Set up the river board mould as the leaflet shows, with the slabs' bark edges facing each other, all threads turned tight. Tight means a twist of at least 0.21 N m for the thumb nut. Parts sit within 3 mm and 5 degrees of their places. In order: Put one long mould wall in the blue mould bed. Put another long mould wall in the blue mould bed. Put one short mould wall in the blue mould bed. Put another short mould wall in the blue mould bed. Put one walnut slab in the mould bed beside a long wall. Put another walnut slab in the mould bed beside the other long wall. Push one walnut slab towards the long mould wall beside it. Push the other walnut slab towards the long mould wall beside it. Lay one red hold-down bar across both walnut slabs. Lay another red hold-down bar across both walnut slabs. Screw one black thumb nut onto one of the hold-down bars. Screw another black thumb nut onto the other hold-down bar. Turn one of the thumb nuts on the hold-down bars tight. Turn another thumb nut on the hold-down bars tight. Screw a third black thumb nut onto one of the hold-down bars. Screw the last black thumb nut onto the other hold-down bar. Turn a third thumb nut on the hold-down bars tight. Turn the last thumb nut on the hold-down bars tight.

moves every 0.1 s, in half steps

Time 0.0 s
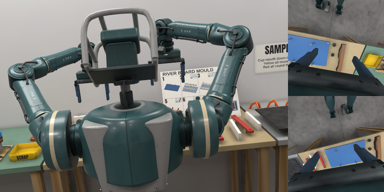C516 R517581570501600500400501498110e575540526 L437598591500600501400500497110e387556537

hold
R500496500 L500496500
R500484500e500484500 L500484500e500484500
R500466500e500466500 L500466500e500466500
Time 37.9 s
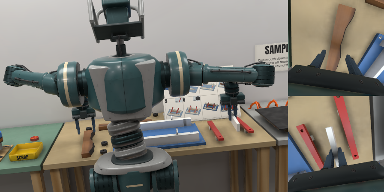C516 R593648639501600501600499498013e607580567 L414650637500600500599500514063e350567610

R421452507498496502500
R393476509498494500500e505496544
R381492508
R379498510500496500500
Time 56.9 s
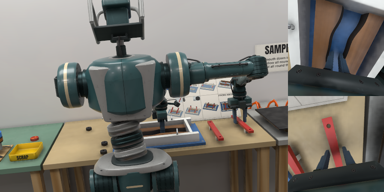C516 R607661656500600500599500512040e608576588 L508661638500600501506501400015e438580645

hold
R500502500
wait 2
L500500500500500500540
L500500500500500500540
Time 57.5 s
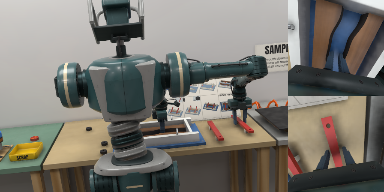C516 R607662656500600500599500512040e608576588 L508661638500600501506501400017e438580645

L500500500500500500540
L500500500500500500534
hold
L498502500
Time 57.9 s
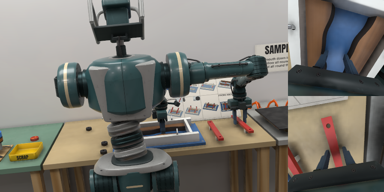C516 R607662656500600500599500512040e608576588 L508661638500600501506501400053e438580645

hold
L500502500
hold
hold
R500500500500500500460 L500500500500500500487
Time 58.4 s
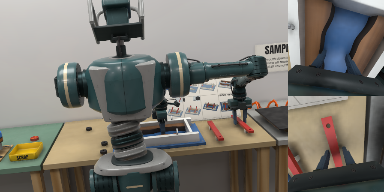C516 R607662656500600500599500512040e608576588 L508661638500600501506501400060e438580645

hold
hold
hold
hold
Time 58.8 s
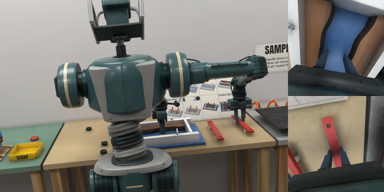C516 R607662656500600500599500512023e608576588 L508661638500600501506501400047e438580645

hold
R500486500 L500484500
R500458500 L498454502500498500500
R498430500 L480434505500488500500
